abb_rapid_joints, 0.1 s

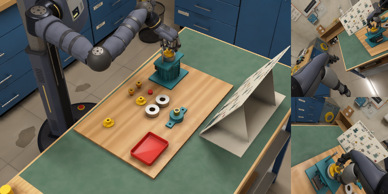R joints 82 25 -80 104 50 -87 71, 563 -29 177, 0 0 -100, 100 9 0, 24, tips 15 27 124, 24 65 126, 6 66 126, -10 40 66, -22 39 60. L joints 84 87 -47 130 93 -88 34, 392 328 331, 0 0 -100, -99 17 0, 96, tips 15 12 123, 21 -106 124, 4 -106 125, -13 -107 122, -28 -104 102. Torso joints 725. Base. Camera 908 -1399 1261, -23 68 -70, 96 29 -3
T_ROB_R: MoveAbsJ [82.4,25.4,-79.5,104.0,50.0,-86.6,70.7], vmax, fine, tool0;
T_ROB_R: g_MoveTo 23.8;
T_ROB_R: Set_thumb [15.0,27.0,124.2];
T_ROB_R: Set_index [23.6,65.5,125.7];
T_ROB_R: Set_middle [6.4,66.1,125.5];
T_ROB_R: Set_ring [-9.7,40.2,65.9];
T_ROB_R: Set_little [-21.5,39.1,59.7];
T_ROB_L: MoveAbsJ [83.9,87.2,-47.0,130.2,93.2,-87.8,34.3], vmax, fine, tool0;
T_ROB_L: g_MoveTo 96.0;
T_ROB_L: Set_thumb [15.1,12.0,123.1];
T_ROB_L: Set_index [21.1,-105.7,124.2];
T_ROB_L: Set_middle [4.0,-106.2,125.3];
T_ROB_L: Set_ring [-12.5,-106.9,121.5];
T_ROB_L: Set_little [-28.1,-104.4,102.2];
Set_torso [724.9];
Set_base [0.0,0.0,0.0];

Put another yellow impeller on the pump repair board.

T_ROB_R: MoveAbsJ [81.7,25.4,-79.9,103.9,49.2,-86.0,70.8], vmax, fine, tool0;
T_ROB_R: g_MoveTo 15.4;
T_ROB_R: Set_thumb [15.0,30.3,124.2];
T_ROB_R: Set_index [23.6,59.6,125.7];
T_ROB_R: Set_middle [6.4,60.1,125.5];
T_ROB_R: Set_ring [-9.8,39.6,65.9];
T_ROB_R: Set_little [-21.7,39.1,59.7];
